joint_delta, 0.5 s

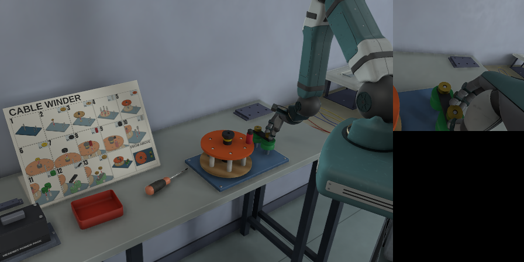R joints 42 45 140 -48 35, 394 -254 99, 37 14 -92, 36 -93 1, 19, tips 10 31 123, 25 64 126, 5 66 125. Torso joints 792. Base. Camera 41 937 787, 42 -76 -49, -86 -50 3

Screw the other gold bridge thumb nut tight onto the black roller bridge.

R501501500500504521t503488501i499510499m501511500 B500500500
